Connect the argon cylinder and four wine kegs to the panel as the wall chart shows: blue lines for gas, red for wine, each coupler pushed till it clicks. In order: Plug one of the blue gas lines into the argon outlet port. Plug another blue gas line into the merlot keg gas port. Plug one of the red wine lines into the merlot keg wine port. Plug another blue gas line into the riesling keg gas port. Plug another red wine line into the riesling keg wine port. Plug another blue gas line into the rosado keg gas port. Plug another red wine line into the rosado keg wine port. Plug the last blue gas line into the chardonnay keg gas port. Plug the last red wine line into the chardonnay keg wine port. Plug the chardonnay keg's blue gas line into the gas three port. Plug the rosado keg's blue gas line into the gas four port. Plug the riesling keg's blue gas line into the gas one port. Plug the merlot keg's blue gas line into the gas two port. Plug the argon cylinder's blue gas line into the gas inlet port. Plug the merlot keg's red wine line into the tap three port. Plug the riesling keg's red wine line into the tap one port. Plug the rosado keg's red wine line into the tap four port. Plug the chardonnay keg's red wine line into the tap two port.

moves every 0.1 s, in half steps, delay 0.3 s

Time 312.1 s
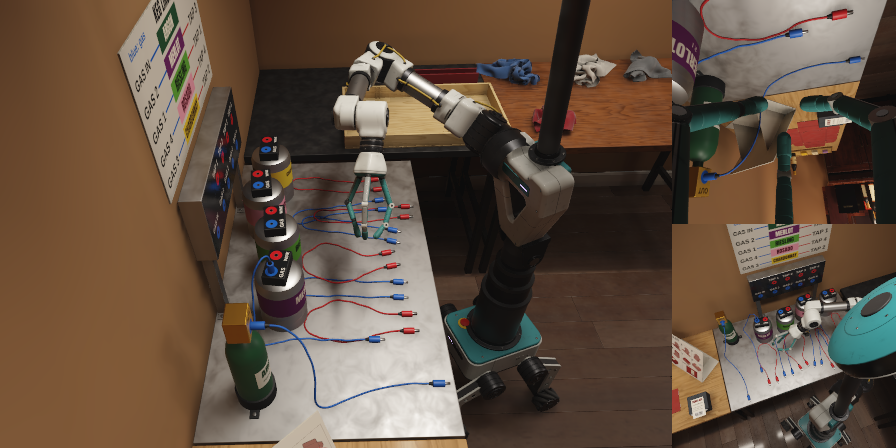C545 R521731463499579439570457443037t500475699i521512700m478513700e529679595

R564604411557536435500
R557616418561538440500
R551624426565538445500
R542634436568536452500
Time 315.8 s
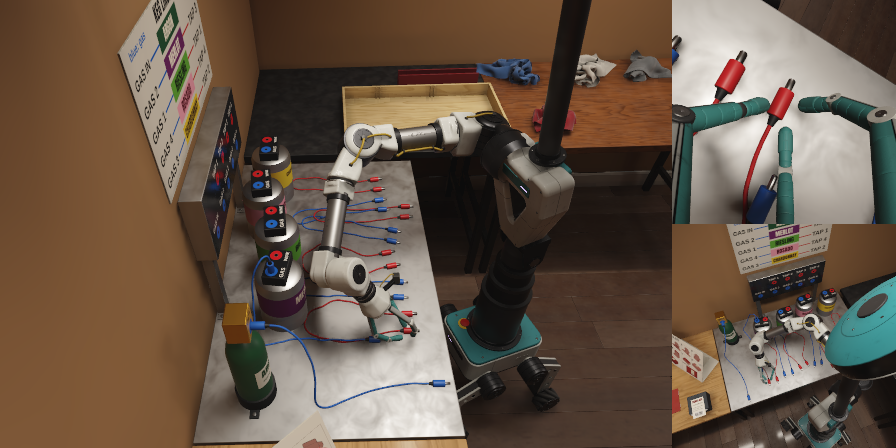C545 R543794438553585500500500400029t500477700i520512700m486510697e515700521

R503510502t500506500i496498500m501498502
R504508501t500505498i496497498m500498500
R504510501500498500500t500509497i491493496m505495498
Rt500510496i489492495m505494497
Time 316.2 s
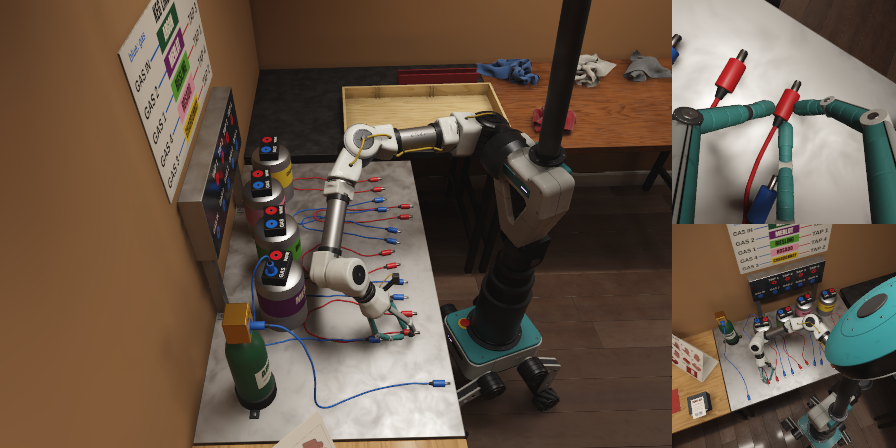C545 R543794438553585500500500400017t500483700i514509700m491507698e515700521

Rt500511496i489491495m505493498
R503506500500500500500t500512496i489489495m506492498
Rt500513496i489488495m507491497
Rt500515496i488488495m508491497
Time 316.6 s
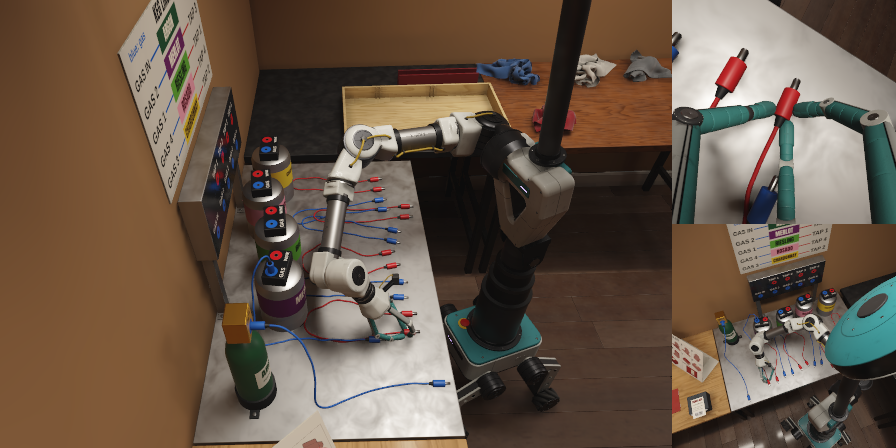C545 R543795438553585500500500400013t500485699i512509699m494507697e515700521

Rt500516495i487487494m509490496
Ri486486494m510489496
Rt500517494i485485493m511488495
Rt500519494i484484492m512487494
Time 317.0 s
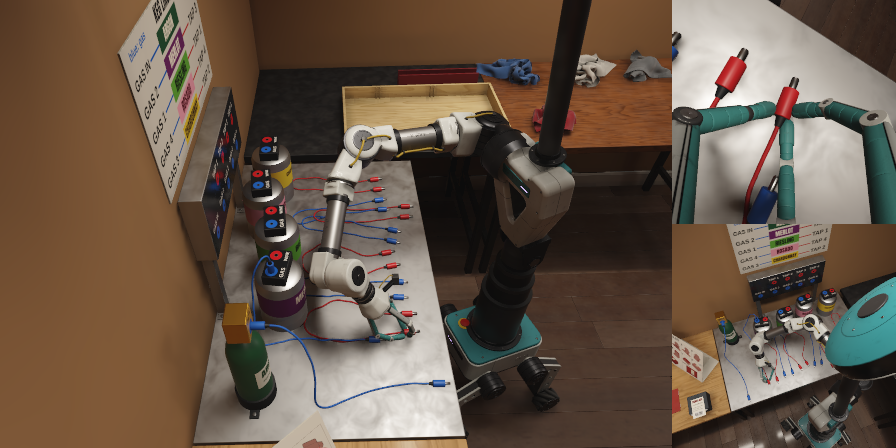C545 R543795438553585500500500400012t500485699i511508698m495507697e515701521

R504502501t500520493i483483491m512486493
R503490502i483482491m513485493
R500468503
R495430507500496500500
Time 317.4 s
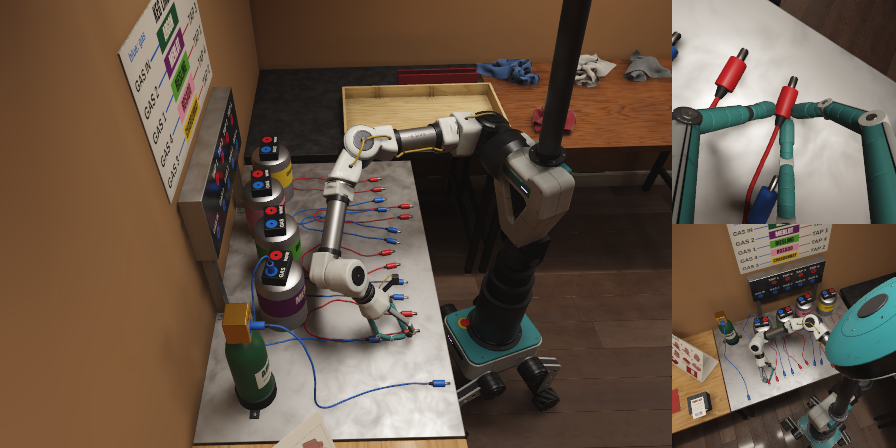C545 R543795438553585500500500400011t500485699i511508698m495506697e515701521

R489392512500488503500t500515495i491487495m504489496
R478368521499468512500
R469358530496450524500t500516495i491486495m505488496
R463358540491436538500t500520494i489484494m508486495
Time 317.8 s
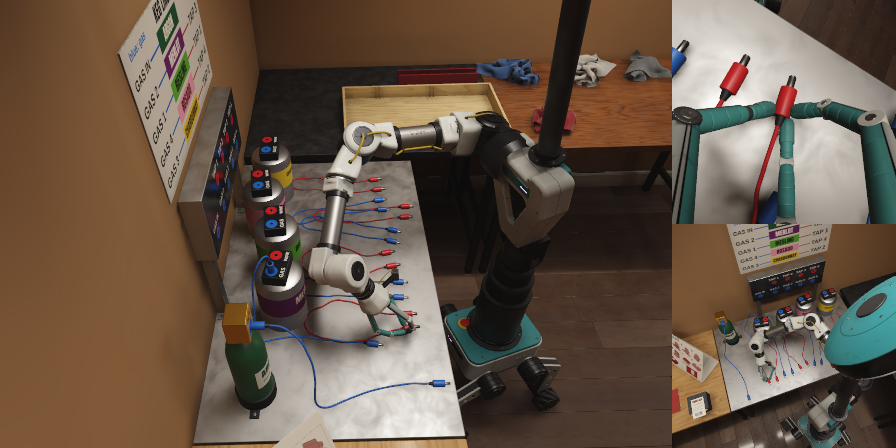C545 R542787439553585501502500400011t500484699i510507698m496506697e515696523

R459366549484430547500t500521492i486483492m510485493
R449376559477426554500i485482492m511484493
R440386568468426556500m510484493
R433396572462426554500t500516495i493487495m502489497
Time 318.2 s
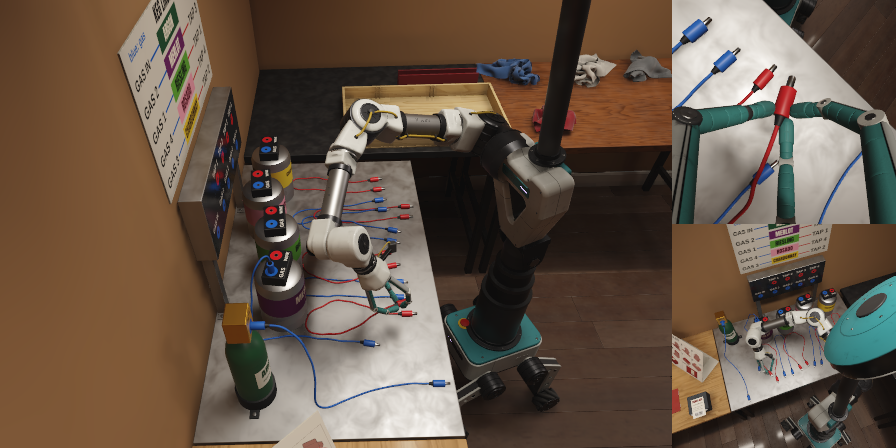C545 R535765445536593510532498405011t500484699i510507698m496505697e519678525

R425404577456426550500e520444667
R418412579449426545500i493487496m502489497e517480697
R411416582445430540500t500517495m502488497e512526713
R404424582444440534500e515562717
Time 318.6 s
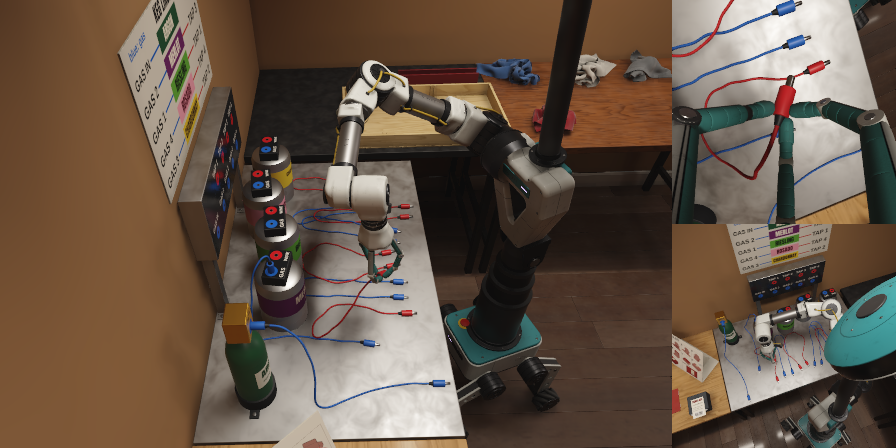C545 R524751455507600502564497423011t500483699i511506698m495505697e523665539

R395432581442454530500e522590710
R389440576439474528500t500519494m503488497e533602691
R383446570436488526500t500518494i494488496m502488497e541612672
R377454561435498523500e545610646
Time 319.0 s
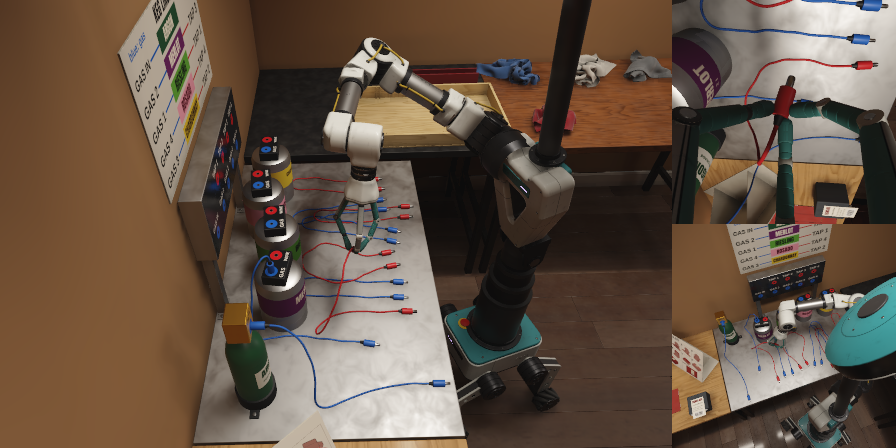C545 R506736467490594466590494457011t500483699i511506698m495505697e526669580

R370462546436504521500
R363476519442506520500
R363488490447506519500
R382500457464506514500t500520493i492486495m505487496
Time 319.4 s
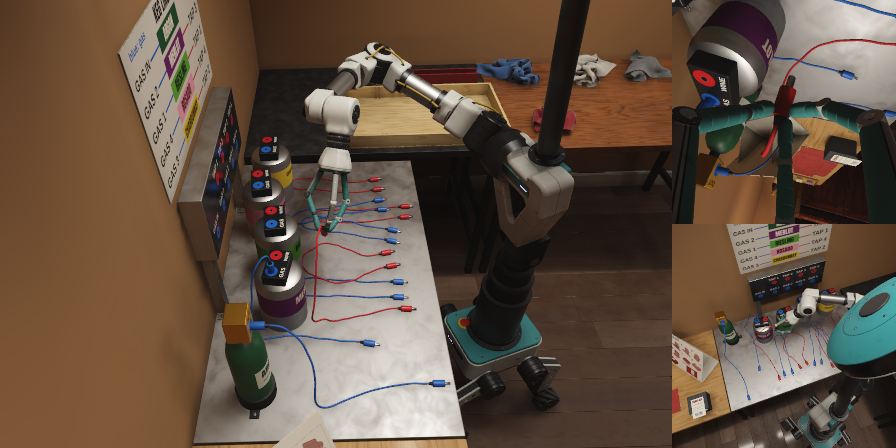C545 R486727475481574435593492464011t500483699i511506698m494505697e532685604

R406510435477504508500t500522492i489484493m507485494
R440510432t500523492i487483492m509483493
R468510444t500517495i494488496m502488497
R488502465
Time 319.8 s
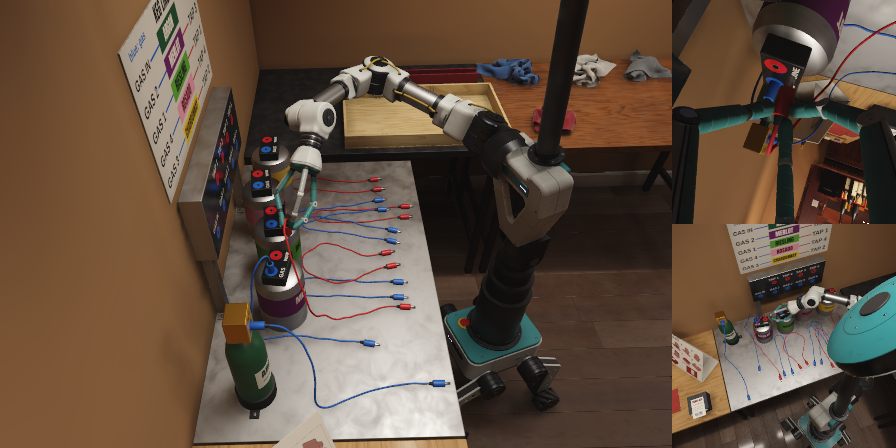C545 R467725472474557422593491463011t500483699i511506698m495505697e531695606

hold
R502498494499502502500t500518494
hold
hold
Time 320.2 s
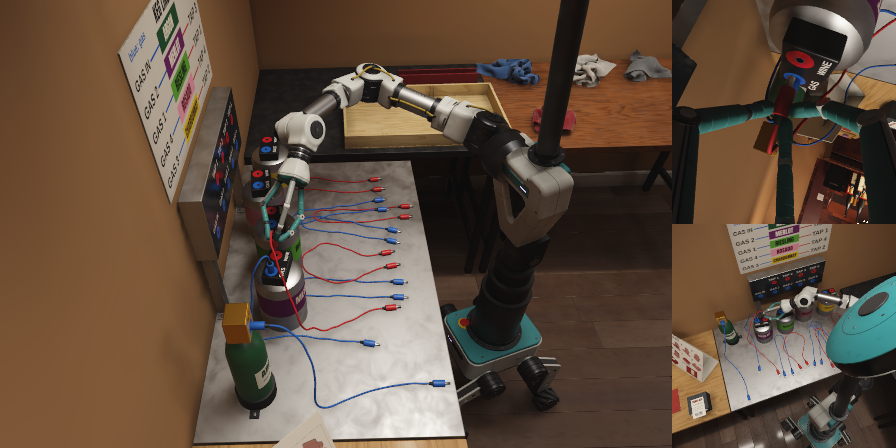C545 R461726464473554420593491463011t500483700i511506698m495505697e526697598

hold
hold
hold
hold
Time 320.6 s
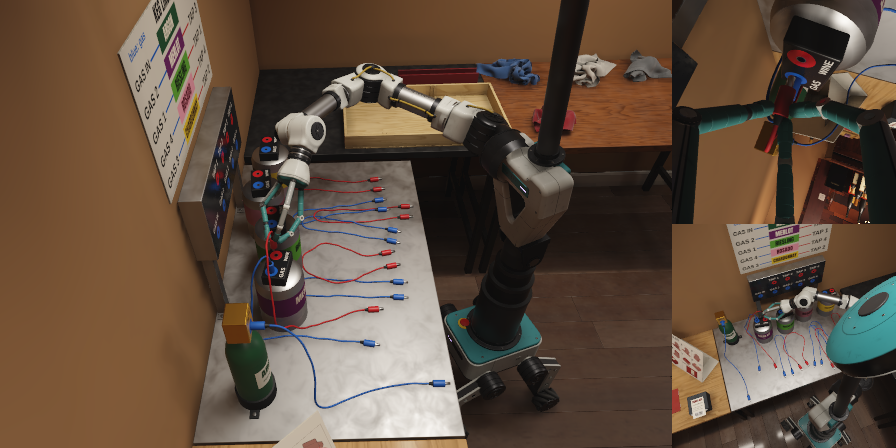C545 R461727463473553420592491463011t500483699i511506698m495505697e526697598

R504496498
hold
hold
hold
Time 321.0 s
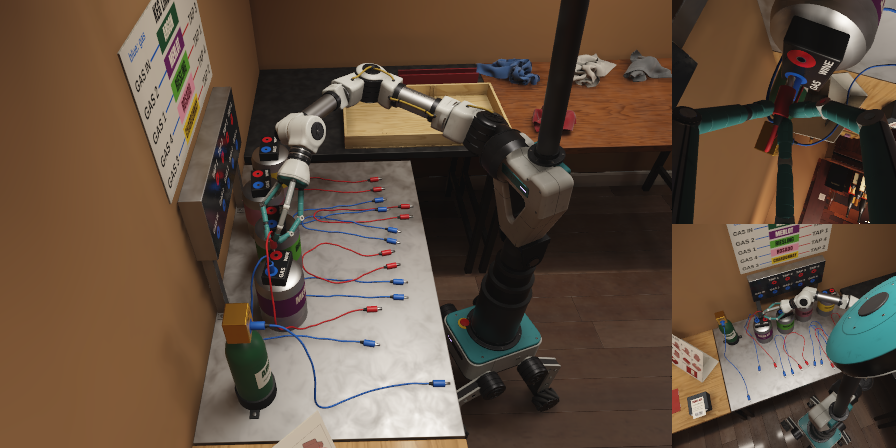C545 R461727463472553420592491462011t500483699i511506698m495505697e526696598

R504498498498500499500
R503506500496504495500
R504514501494506488500
R503522502492508487500
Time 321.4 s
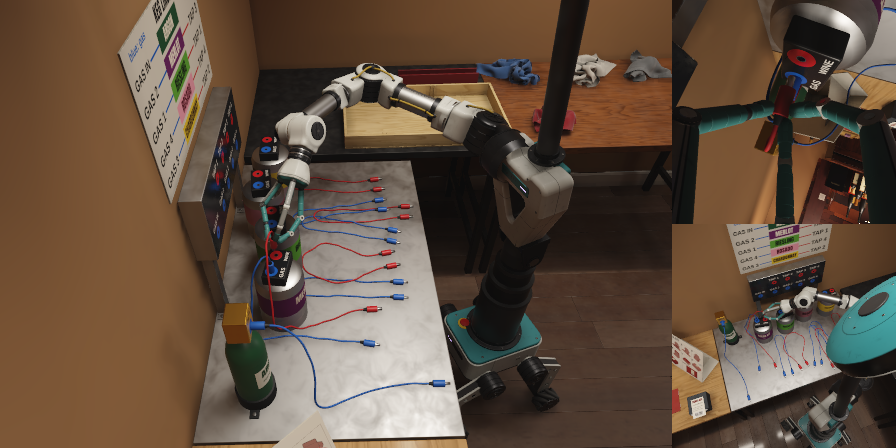C545 R461726463472553420592491462011t500483699i511506698m495505697e526696598

R504524501494508488500
R503522500
R503516500
R503518500
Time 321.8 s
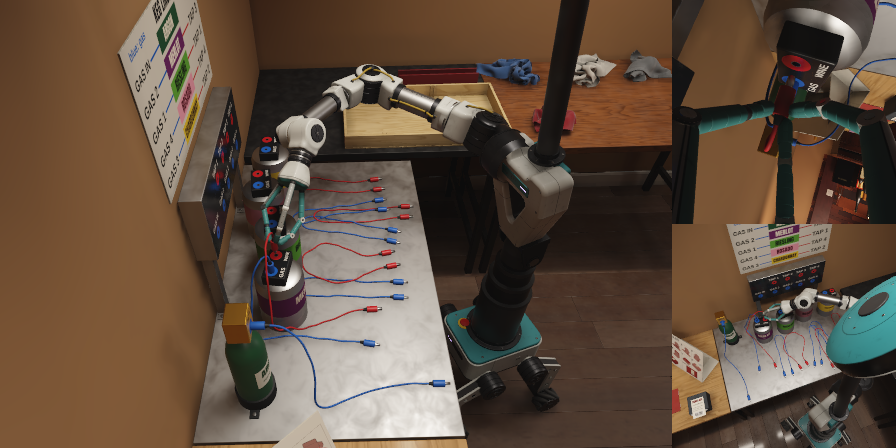C545 R461730464473552419590484460011t500483699i511506698m495505697e526699599

R503518500
R504516498501500498500
Rt500520493i493487495m506487495
Rt500522492i491485494m509485494
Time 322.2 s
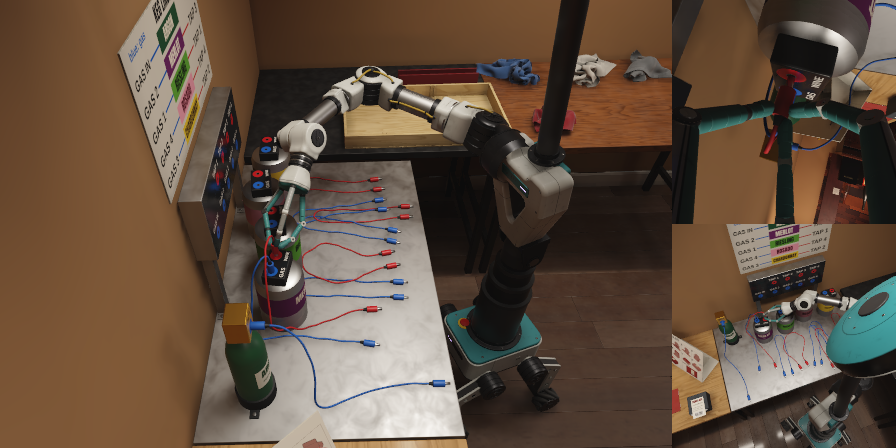C545 R461732464472551419589483459011t500483699i510506698m494505697e526699599

Rt500523492i489483494m511483493
Ri490483494
hold
R503510495i491482494
R503502495
R502492497500500500500
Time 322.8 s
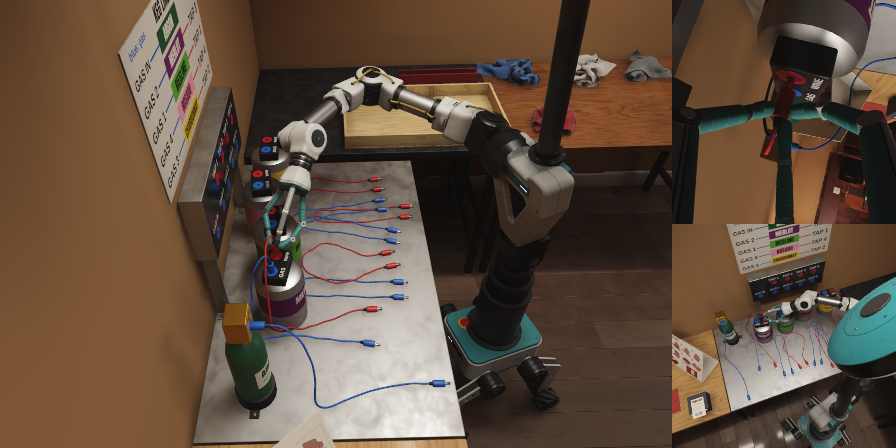C545 R461732464472551419589482458011t500483699i509506698m493505697e526700599

R504488498
R504486498
R504486498t500521493i492486495m505486496
Rt500516495i486493494m509493496
hold
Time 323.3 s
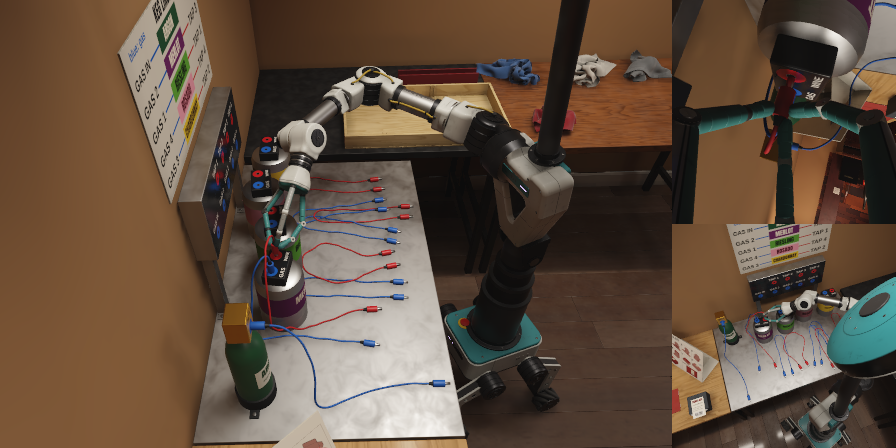C545 R461732464472551419589482458011t500483699i511506699m495504697e526700599

Ri486492494
Rm509491495
hold
R504496498503500500500
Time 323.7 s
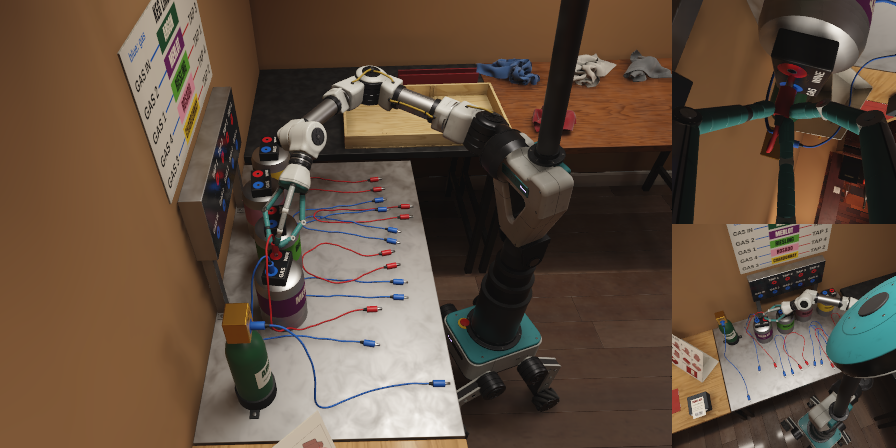C545 R461730464472551419589482458011t500484699i509507698m496506697e526699599

R504496498513498499500e496478488
R504496498522496500500
R501500498520496499500
R503506500
R503516500
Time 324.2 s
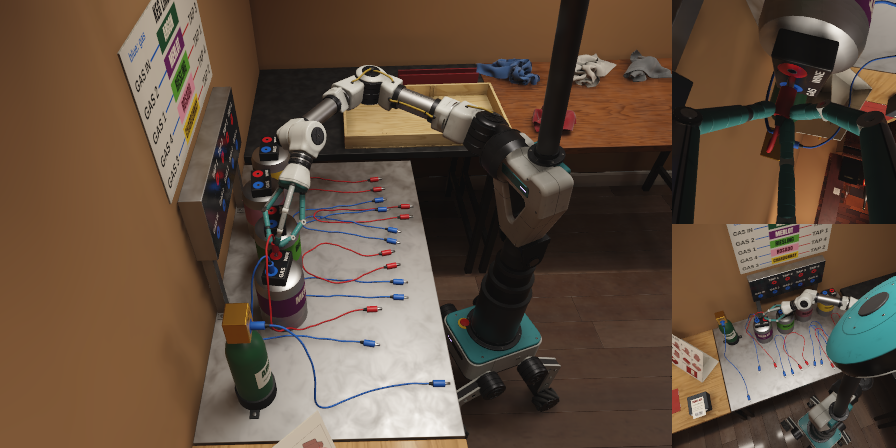C545 R461730464473554420589483458011t500484699i509508698m495506697e525696598

R503518500503500500500
hold
R503514500t500517494i487488493m513489493
Rt500519494i485487493m516488492
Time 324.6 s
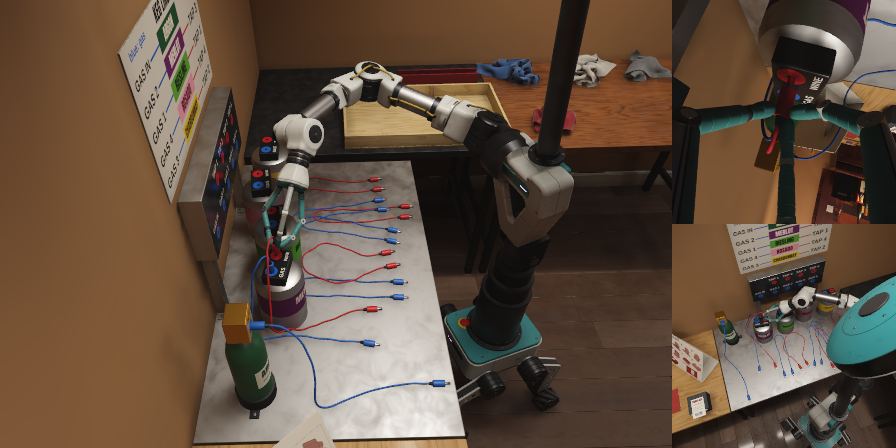C545 R461732464474559424590486459011t500484699i509508698m495506697e525694596

Rt500520493i483485491m519486490
hold
R504512498
R504510498m518487491
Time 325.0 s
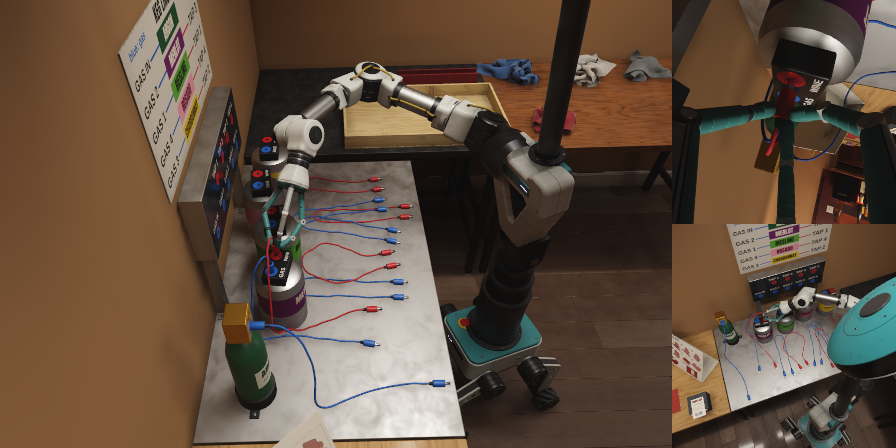C545 R461732464474559424590486459010t500485699i507508698m494507697e525695596

R504502498
R504492498i485485492
R504486498
R504484498
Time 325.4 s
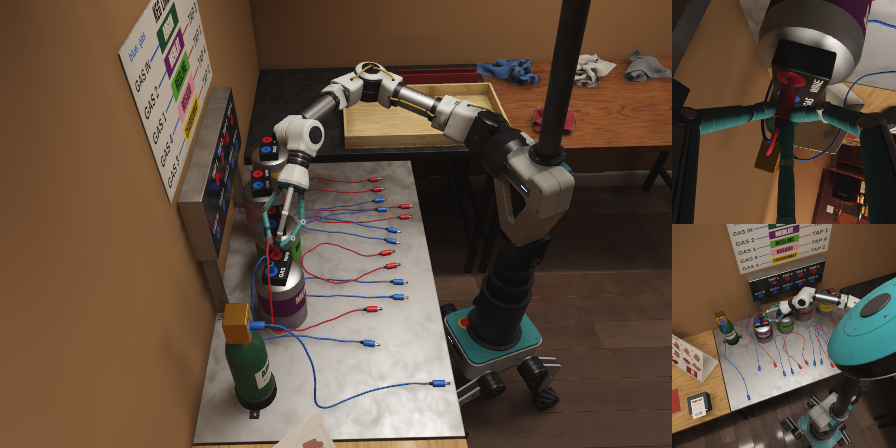C545 R461732464474559424590486458010t500485699i507508698m494507697e525695596

Rt500517494i487486493m514489493
Rt500514496i490488495m509491495
hold
R503496500
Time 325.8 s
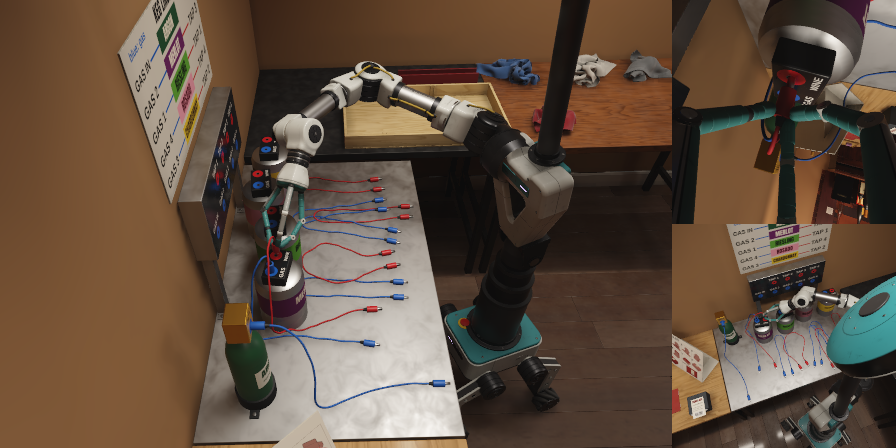C545 R461731464475560424590486459010t500485699i508508698m496507697e525694595

Rt500515495i490489495
hold
R504498498499500502500
R504502498496500502500
R503506500491500503500
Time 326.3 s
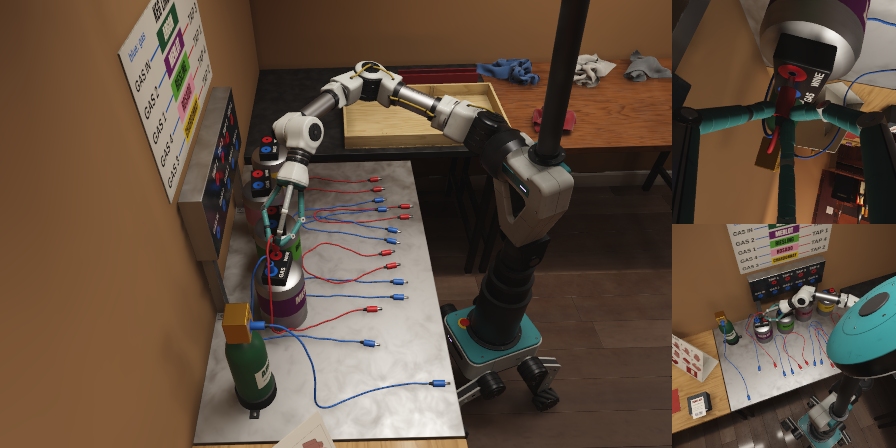C545 R461730464475560424590486458010t500484699i508508698m496507697e525694596

R503508500
R503510500
R504514498
R504518498
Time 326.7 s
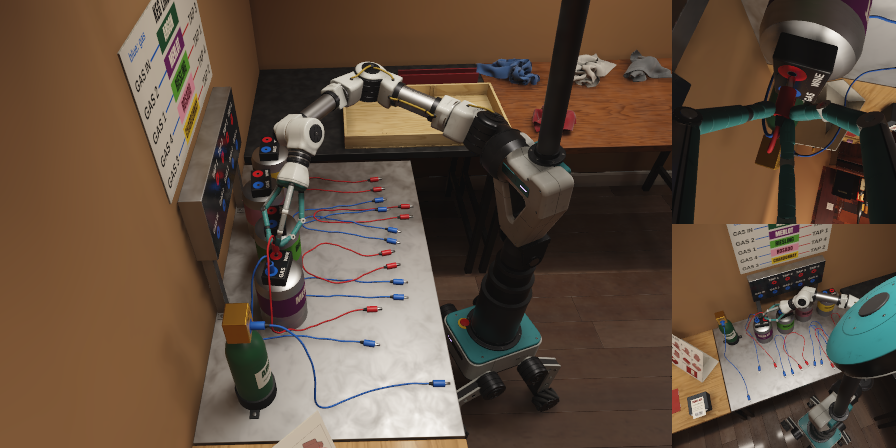C545 R461731464474558423590485459010t500484699i508508698m496507697e525695596

hold
R503510500t499516495i489488495m510490495
Rt499518494i487486493m513488493
Rt499520493i485485492m516487492
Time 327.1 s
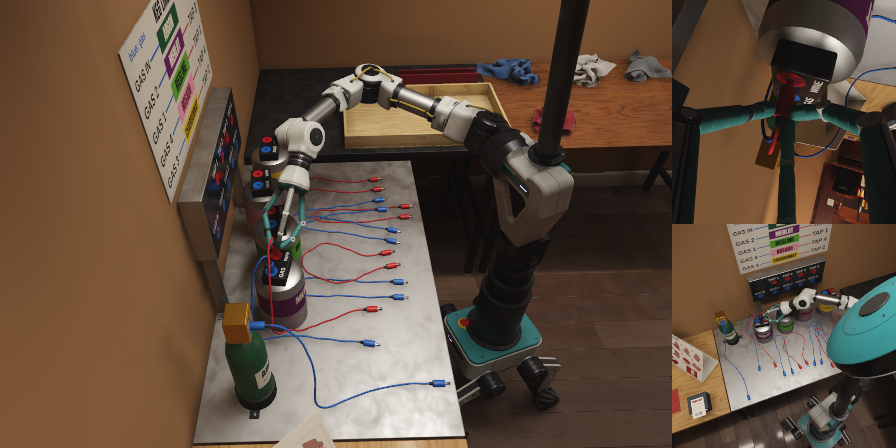C545 R461733464474556422590485459010t500484699i508508698m495507697e525697597

Rt499521492i484484491m517486491
hold
Rt499524491i480481489m520484489
R504512498504500498500t499528489i474478485m526480485
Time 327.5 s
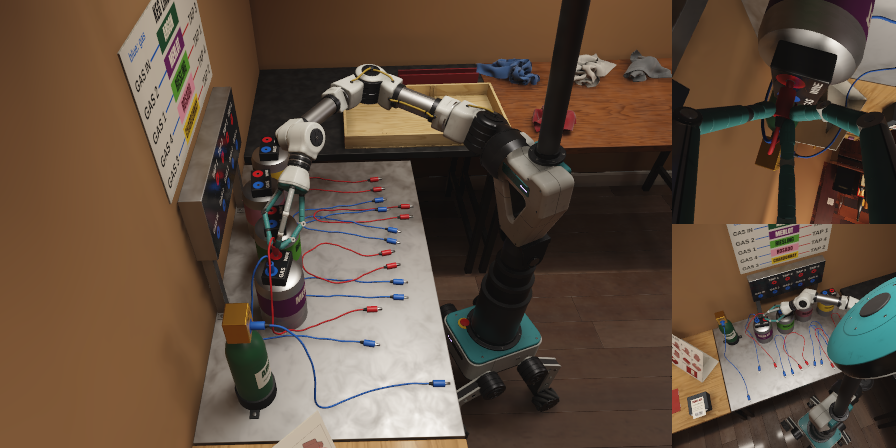C545 R461733464473556421590485459010t500485699i508508698m495507697e525697598

R502518497t499529488i473477484m527480484
R502526497507500497500t499529488m527479484
R502530497508500496500t499529488
R503536500
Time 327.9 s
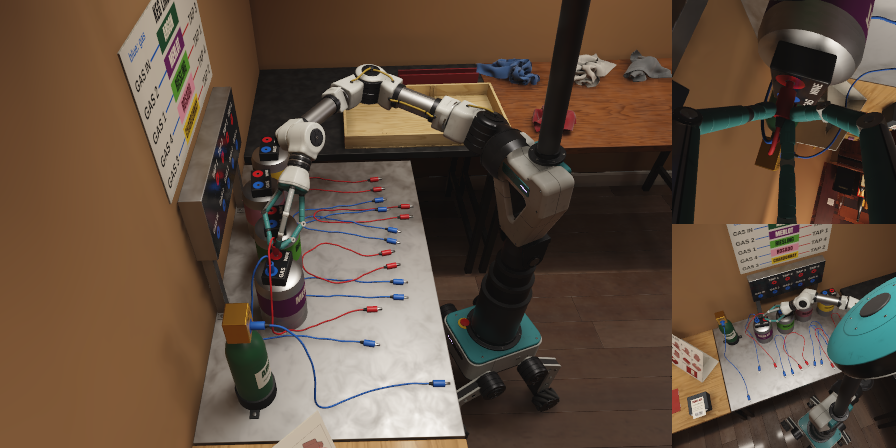C545 R461734464474557422590485459009t500485698i507508698m496507697e525697597

R501542498506498495500
R501544498i472479484m527480485
R502538497
hold
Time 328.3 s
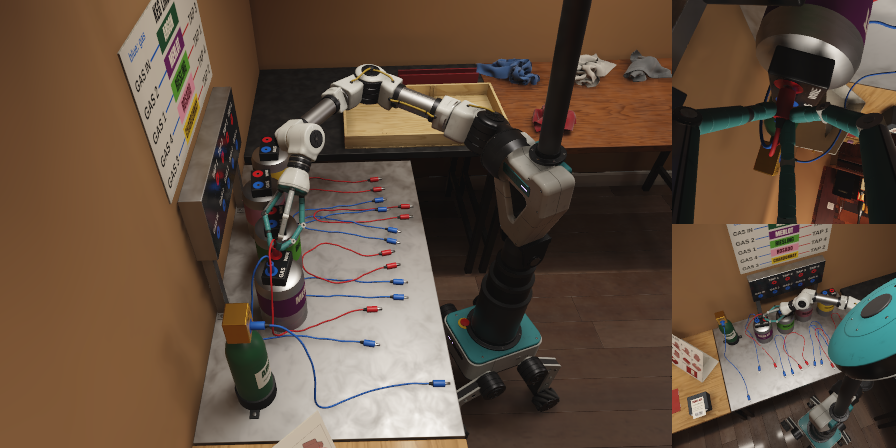C545 R461735464474558423590485459009t500486698i506508698m495507697e524697596

R505536496
hold
hold
R505534496
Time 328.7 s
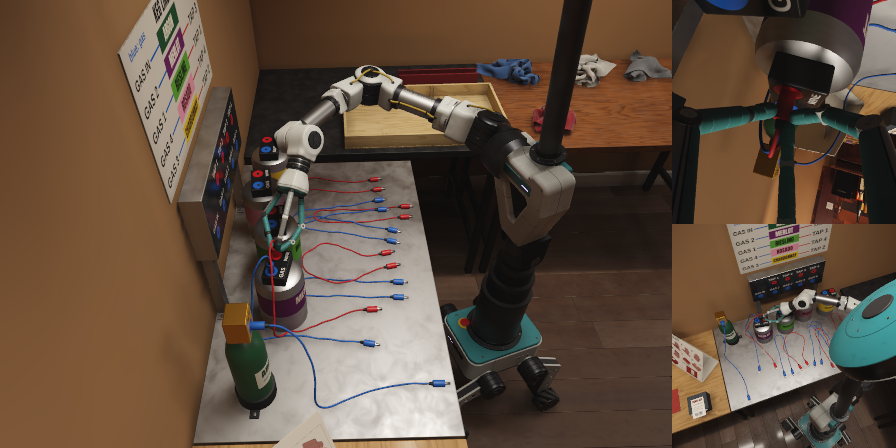C545 R460736464474558422590485459010t500486698i505509697m494508697e524698596

hold
hold
hold
hold
R505514496504500498500t500521492i481483489m522484489
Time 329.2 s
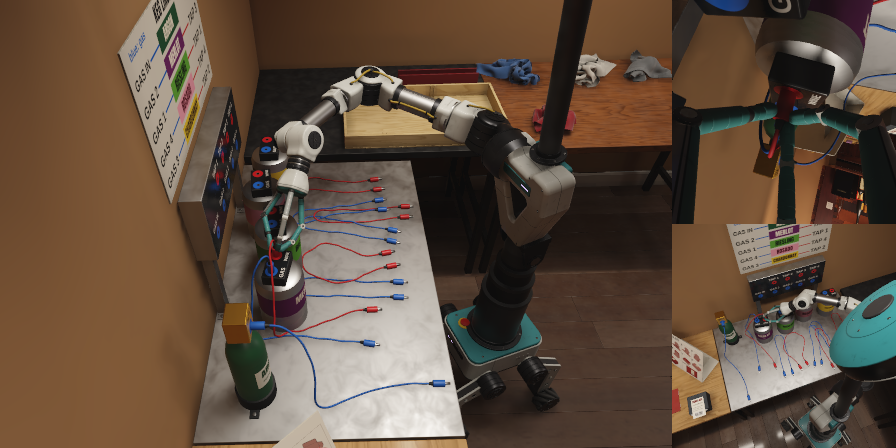C545 R460736464474558422590485459010t500486698i504509697m494508697e524698596

R504496498500500500500t500507498i493494497m508494497
R504490498t500499500i500501500m500500501
R506488499t500499500i501501500m499500500
R510482510t500499500i501501500m498501500
R520474524t500499500i501500500m497501500
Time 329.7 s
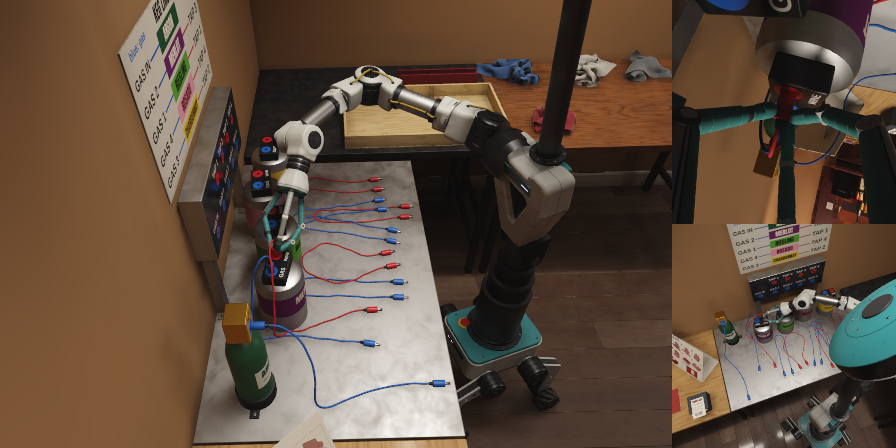C545 R460736464474558422590485459010t500486698i505509697m494508697e524698596

R543462550502500494500t500495500i507502500m492503500
R569456570503502485500t500491500i512503501m489504501e546482564
R598462573511506464500t500494501i512502502m490503502
R621478565519512445500
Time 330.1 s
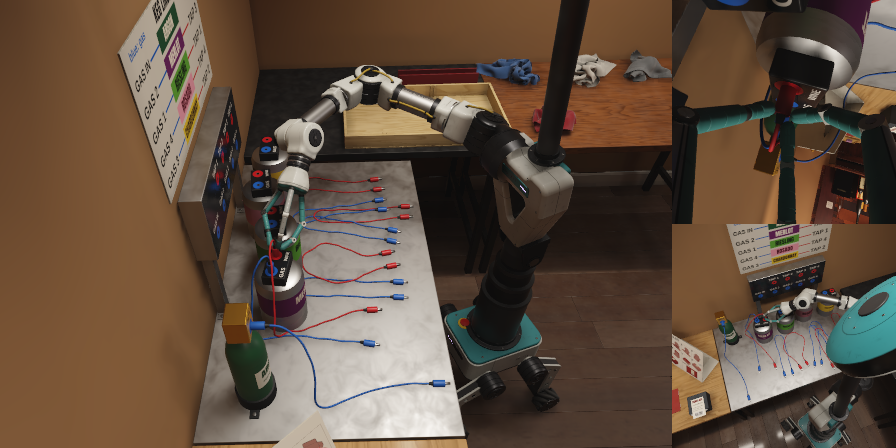C545 R461734465475558422590485459015t500483698i507511698m491509698e526698598

R635498548527518429500i504500501m497500501
R641518532534522424500t500499500
R643536519538526421500
R640550509543528425500e487464466
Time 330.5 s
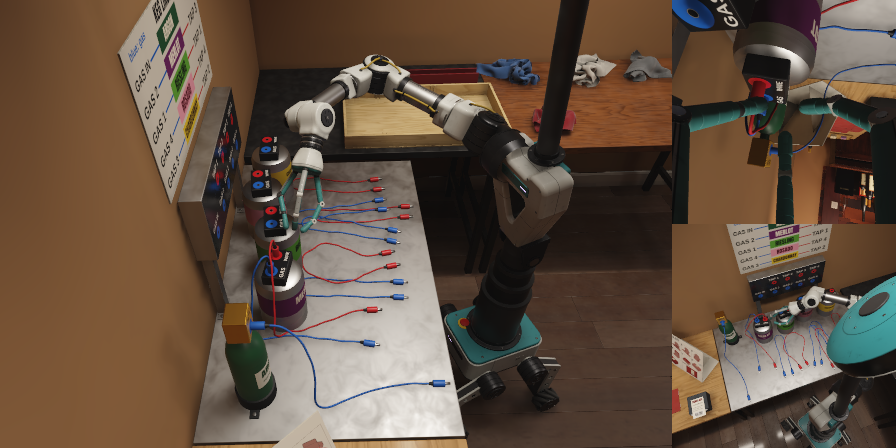C545 R477729478484566427584470454035t500475699i520513700m480513699e533692608

R635564502546530427500e481462457
R632574497551532431500e471468443
R623586491555534436500e463476430
R618596487558534438500e457482419
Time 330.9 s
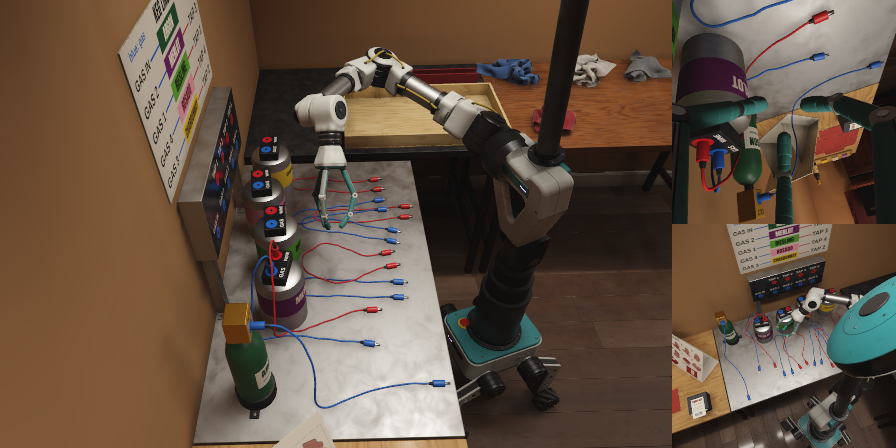C545 R501736482506581442558450436037t500474699i521513700m479513700e532685604

R606608484562536443500
R596616484564536447500
R585626483566536454500
R570634483565534460500
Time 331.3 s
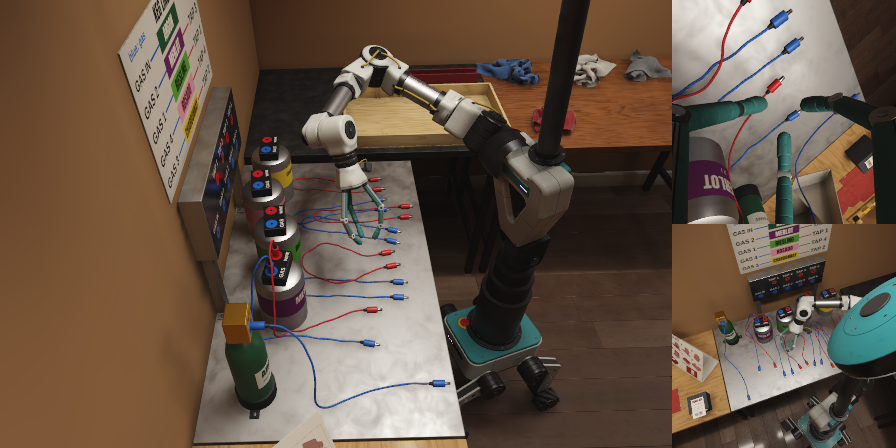C545 R520748482526588461530455416037t500474699i521513700m479512700e528682595

R554632486552526471500
R538620490538518480500
R524594497
R513566499
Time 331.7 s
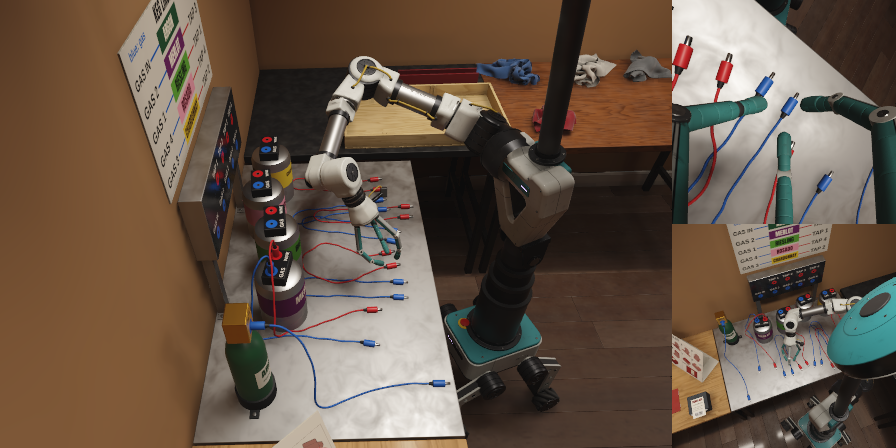C545 R536771481548587489500487401037t500474699i521513700m479512700e517684571

R507536500
R503516499
hold
hold
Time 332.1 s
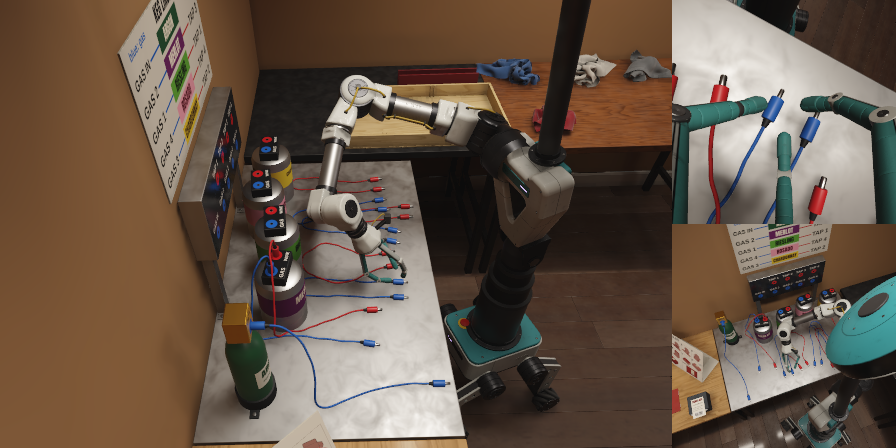C545 R540786481553585497494500400037t500474699i521513700m479512700e514690565

hold
hold
hold
R504506498500502500500t500501500i498498499m502499499
R502516497t500506499i492494498m508495498
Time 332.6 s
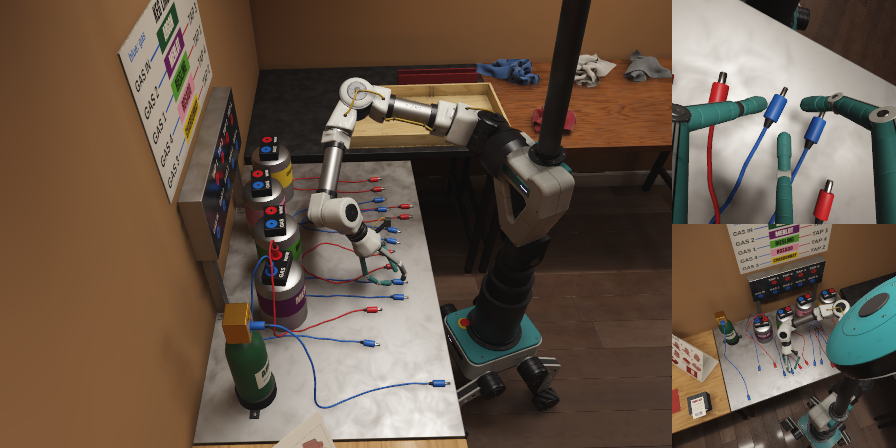C545 R540787481553585497494500400037t500474699i521513700m479512700e514691565

R501526498t500501500i499499500m501499500
R501532498t500504499i496498499m504497499
R501532498t500499501i504502501m497502501e496514492
R503528500m497502501
R501516498502502501500i503502501
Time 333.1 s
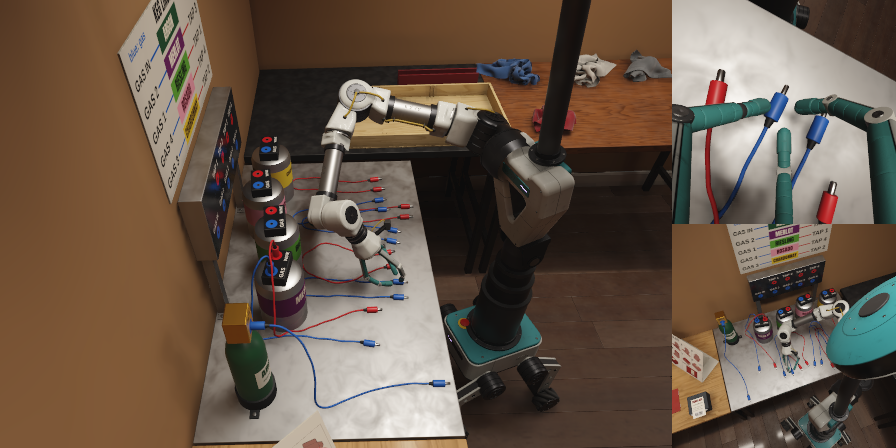C545 R540790481553585496493500400029t500477699i517510699m483510699e514692565

hold
Rm494502502
R504504501500500500500m493502503
Rm492503503
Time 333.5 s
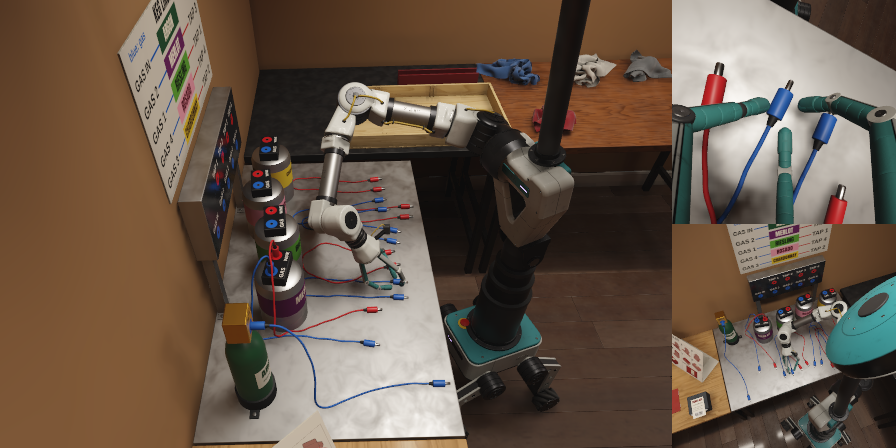C545 R540794480553585496492500400029t500477700i520511700m485510697e513693563

Rm490503504
Rm489504504
Rt500503500i498498500m495501503
R504506501t500509500i493496500m499499502
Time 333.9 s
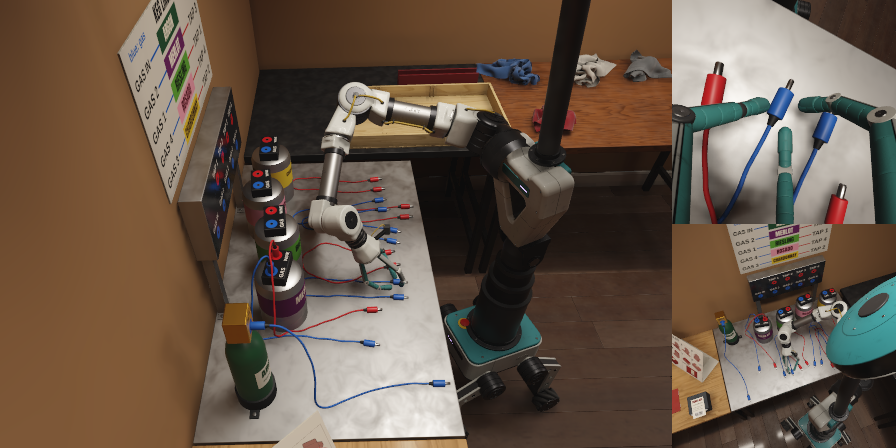C545 R540794480552585496492500400029t500477700i520511700m485510697e513693563

R503508500t500506500i491495500m500499502
R503510500t500506500i495498500m500498502
R503510502t500501500i500499500m500498502
Rt500502499i498497499m496500502
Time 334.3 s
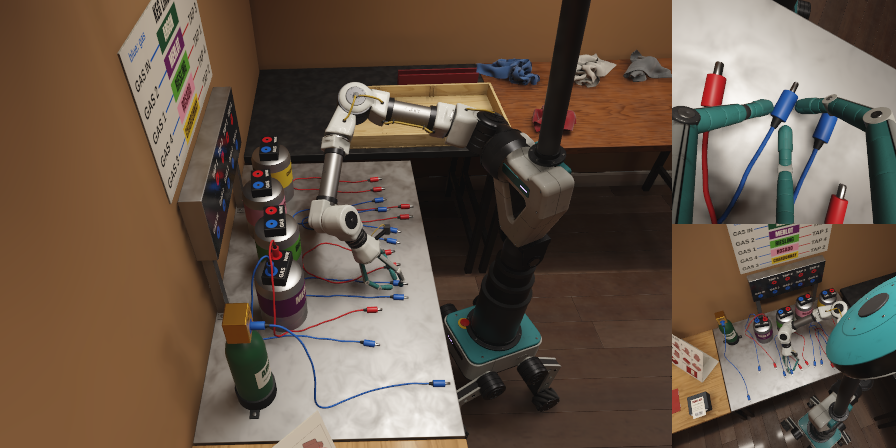C545 R540794480552585496492500400020t500483700i515509700m488509698e513693564

R503508502t500509496i488492495m503496499
Rt500517494i478488491m509491496
Rt500521492i474485488m515487492
Ri479484490m514486493
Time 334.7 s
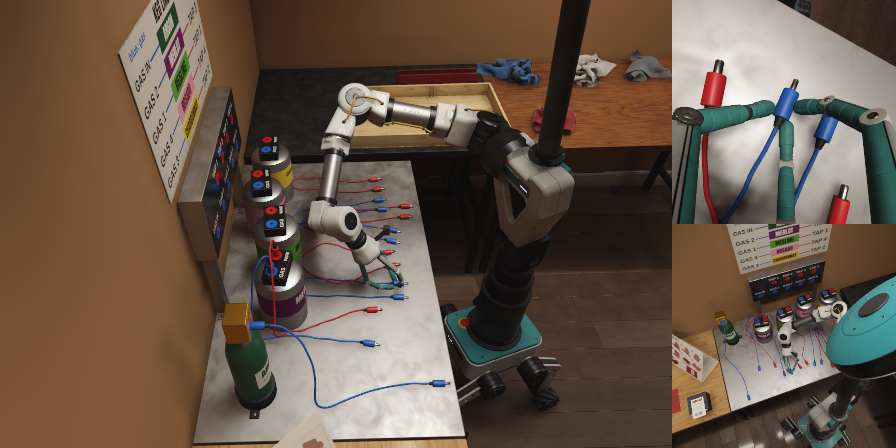C545 R540795480553585496492500400015t500484699i514508700m493507697e513694563

Ri483483491
hold
Ri483482491
hold
hold
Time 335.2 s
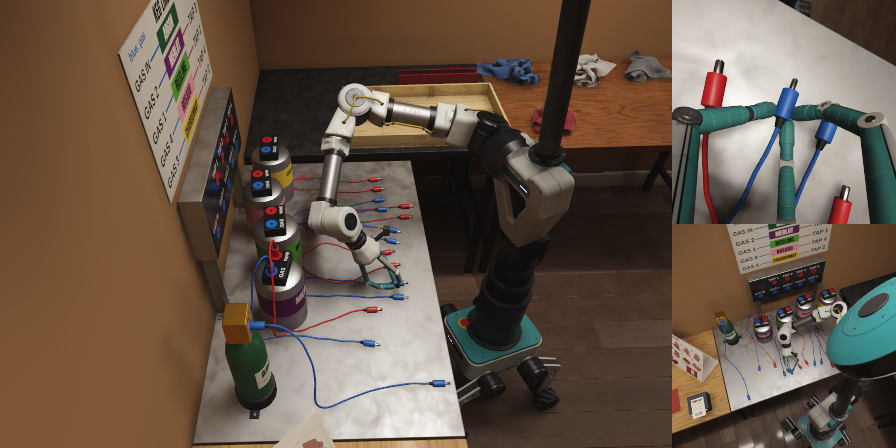C545 R540795480553585496492500400011t500485699i508509698m494507696e513694563

R504488501i484481491m513485493
R502468501
R497430505500494500500
R487392508500486503500t500514496i491486496m505490497
R477368516499466512500i492486496
R468356522498448523500t500516495i491485495m506489496
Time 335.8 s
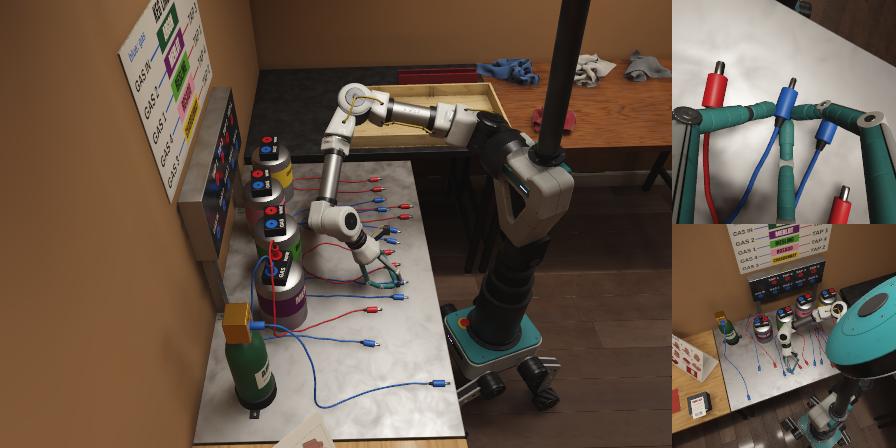C545 R540793481553585496492500400011t500485699i509508698m494506696e514692564

R459360530493432539500t500520493i488484493m509487495
R455366537487426550500t500522492i486482492m511486494
R446378546478424556500t500521492i485481491m512485493
R437386551473422557500t500519493i488483492m509487494e557432593
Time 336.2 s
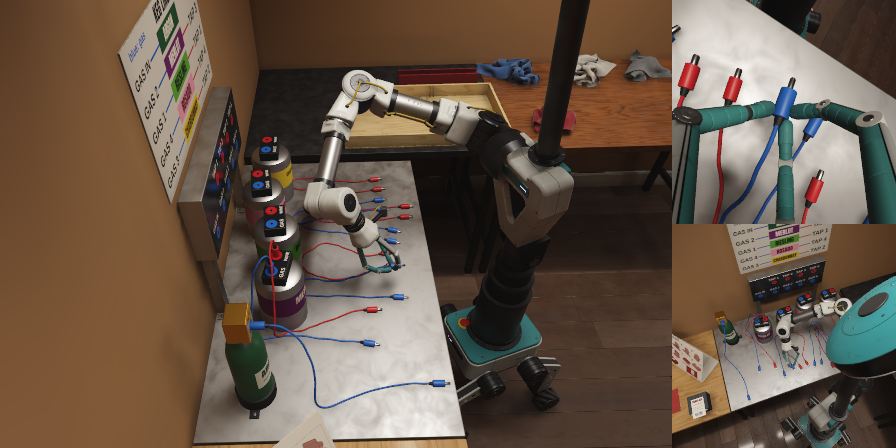C545 R536776483548588503507499400011t500484699i509507699m494506697e516683565

R428394557464422555500t500518494i490484494m506488496
R421400562459422552500t500516495i493486495m503490497
R412408563452422547500
R404416565447426541500i493486496
